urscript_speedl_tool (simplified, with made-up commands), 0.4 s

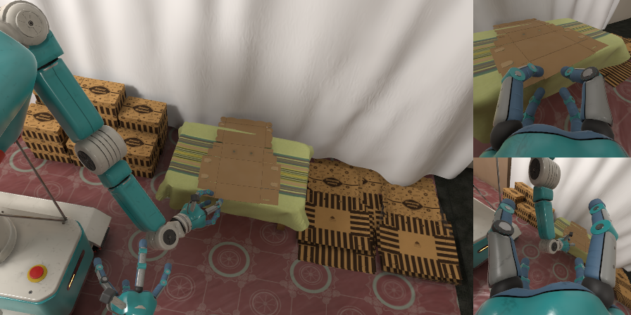R -153 818 357, -17 15 97, 93 35 11, 126, tips 0 -73 123, 72 0 123, 0 72 123, -72 0 123. L 9 1065 678, 63 27 73, 66 -68 -32, 40, tips 0 27 123, 26 0 123, 0 -27 123, -26 0 123. Camera 1263, 6 78 63, 100 -7 0

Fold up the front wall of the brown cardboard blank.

right: speedl(in_tool([0.000, 0.000, 0.000, 0.00, 0.00, 0.00]), a=5)
right: rq_move(0)
right: set_thumb([0.000, 0.000, 0.000])
right: set_index([0.000, 0.000, 0.000])
right: set_middle([0.000, 0.000, 0.000])
right: set_ring([0.000, 0.000, 0.000])
left: speedl(in_tool([0.002, 0.000, 0.008, 0.00, 0.00, 0.00]), a=5)
left: rq_move(175)
left: set_thumb([0.000, 0.000, 0.000])
left: set_index([0.000, 0.000, 0.000])
left: set_middle([0.000, 0.000, 0.000])
left: set_ring([0.000, 0.000, 0.000])
